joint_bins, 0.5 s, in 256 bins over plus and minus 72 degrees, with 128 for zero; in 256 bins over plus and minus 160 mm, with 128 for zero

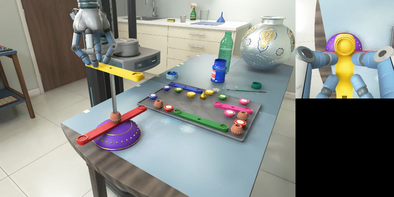R joints 101 -64 10 99 -5 69 -78, 334 -375 271, 4 1 -100, 70 71 4, 38, tips 0 -29 156, 29 0 156, 0 28 156, -29 0 156. Torso joints 579. Base. Camera 913 -748 458, -61 66 -45, 73 68 -1

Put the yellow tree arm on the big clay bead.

128 128 129 130 129 125 128 38 128 128 128 128 128 128 128 128 128 128 128 128 128 128 128 128
